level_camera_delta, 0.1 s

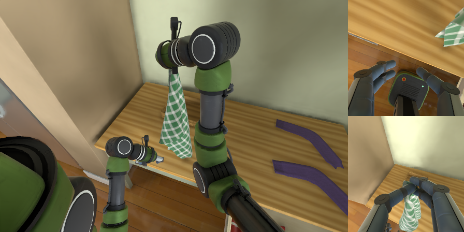R -8 255 486, -6 55 83, 100 -3 9, 0, tips 0 10 138, 12 16 146, -12 14 146. L -108 698 364, 6 96 27, 100 -4 -6, 43, tips 0 31 145, 12 -29 147, -12 -29 146. Base. Head 21 47. Camera 1566, 0 73 68, 100 0 0

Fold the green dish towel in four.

R498503506500500500500t500514489i500482493m500483493 L499502504500500500499t500500500i500500500m500500500 B501501500 E500501
